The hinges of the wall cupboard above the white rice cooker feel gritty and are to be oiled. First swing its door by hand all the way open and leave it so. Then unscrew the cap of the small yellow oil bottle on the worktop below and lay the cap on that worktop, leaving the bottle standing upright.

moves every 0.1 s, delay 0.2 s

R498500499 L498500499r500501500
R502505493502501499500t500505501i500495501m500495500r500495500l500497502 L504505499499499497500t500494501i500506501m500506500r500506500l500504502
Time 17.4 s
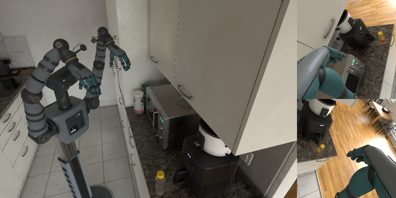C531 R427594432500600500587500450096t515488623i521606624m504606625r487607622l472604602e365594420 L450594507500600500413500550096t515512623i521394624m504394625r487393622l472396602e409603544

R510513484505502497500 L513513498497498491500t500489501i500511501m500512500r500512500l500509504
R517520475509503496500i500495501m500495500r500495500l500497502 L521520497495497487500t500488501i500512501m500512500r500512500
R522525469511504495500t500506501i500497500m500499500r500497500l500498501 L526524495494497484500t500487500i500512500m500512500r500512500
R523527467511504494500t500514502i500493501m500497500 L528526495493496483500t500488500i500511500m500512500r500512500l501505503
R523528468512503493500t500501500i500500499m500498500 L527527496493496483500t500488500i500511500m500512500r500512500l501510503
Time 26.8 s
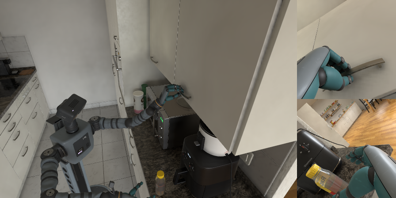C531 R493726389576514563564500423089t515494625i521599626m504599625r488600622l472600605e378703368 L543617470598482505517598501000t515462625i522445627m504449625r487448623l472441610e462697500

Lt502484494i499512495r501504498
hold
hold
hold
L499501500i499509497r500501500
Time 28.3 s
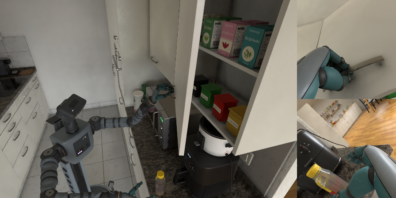C531 R493725389576514563564500423089t515494625i521599626m504599625r488600622l472600605e378703368 L529617472595478479522597495000t515458623i522448625m504451624r488451622l472441609e463704514

L478501512499515498500t502486495
L478502514499515498500i498510496r500502499
L479501515499515498500
L479501516499515498500
L480501518498515498500l501502500
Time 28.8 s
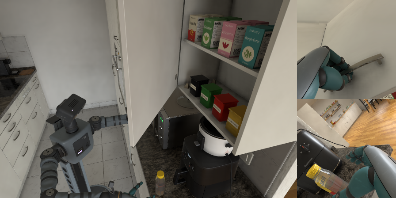C531 R493726389576514563564500423089t515494625i521599626m504599625r488600622l472600605e378703368 L516617477585473454524596487000t515457623i521448625m504451624r488451622l472442609e460708529

L481501519498515498500
L482501520498514498500
L484501520498513498500l501503499
L486501519498513498500
L488501518498512498500r501504498
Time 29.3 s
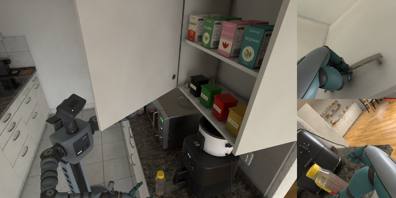C531 R493726389576514563564500423089t515494625i521599626m504599625r488600622l472600605e378703368 L507617486568468434523595478000t515456623i520447626m504450624r487450622l472442610e455709541

L490501517498511499500i500512496
L492501515499511499500l501501500
L493501514499510499500m500503499
L494502512499509499500i499514495
L495502511499508499500i498514494r500503499
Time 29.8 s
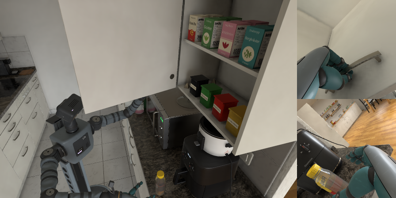C531 R493725389576514563564500423089t515494625i521599626m504599625r488600622l472600605e378703368 L501617496551464422520593470000t515455623i521446626m504450624r488451622l472443609e451710548

L495502510499507499500m501503499
L496502509499507499500t501488495
L496501509499506499500r501505498
L497501509499505500500
L497501508499504500500
